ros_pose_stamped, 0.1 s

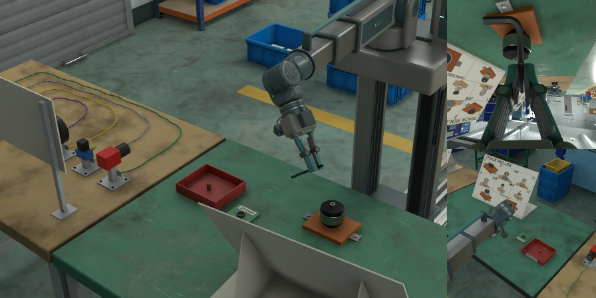R 767 214 127, 25 62 -74, -96 28 -8, 5. Base. Camera 1977 998 1077, -63 -56 -53, -64 76 -4
pose: {position: {x: 0.7675, y: 0.2141, z: 0.1273}, orientation: {x: -0.570, y: 0.738, z: 0.183, w: 0.310}}
gripper: {position: 0.0053}
base: {forward: 0.0000, left: 0.0000, turn_left: 0.000}

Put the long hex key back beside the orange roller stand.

pose: {position: {x: 0.7467, y: 0.2038, z: 0.1203}, orientation: {x: -0.755, y: 0.634, z: 0.066, w: 0.156}}
gripper: {position: 0.0000}
base: {forward: -0.0001, left: 0.0000, turn_left: 0.000}
